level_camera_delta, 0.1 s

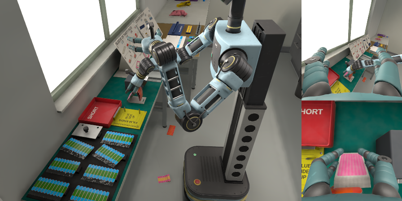R -152 810 1180, -51 85 11, 22 0 98, 31, tips 19 -26 130, 19 21 129, -19 41 131, -19 -42 131. L -39 384 944, -34 12 93, 93 -7 35, 112, tips 19 66 131, 19 -66 131, -19 -66 131, -19 66 131. Base. Camera 1675, -2 60 80, 100 3 0

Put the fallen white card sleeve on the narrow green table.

R501513499495500477499t500500500i500499499m500482498r500518498 L500500500500500500500 B500500500
